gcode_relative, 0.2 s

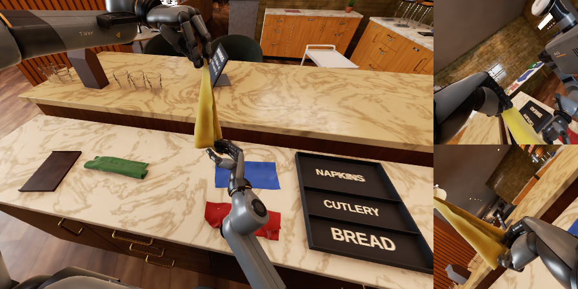R 492 97 246, 45 89 1, 89 -45 0, 22, tips 17 27 123, 25 66 124, 6 66 124, -14 66 121. L 514 137 497, -15 -54 -83, 23 80 -56, 0, tips 12 -48 122, 23 -45 123, 6 -57 127, -12 -44 119. Base. Head 12 46. Camera 129 16 644, 68 14 -72, 20 -98 0

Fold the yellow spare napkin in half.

T1 G91 G1 X-0.3 Y10.7 Z0.2 A0.0 B0.0 C0.0 S22.1
T2 G91 G1 X0.0 Y0.0 Z0.0 A0.0 B0.0 C0.0 S0.5
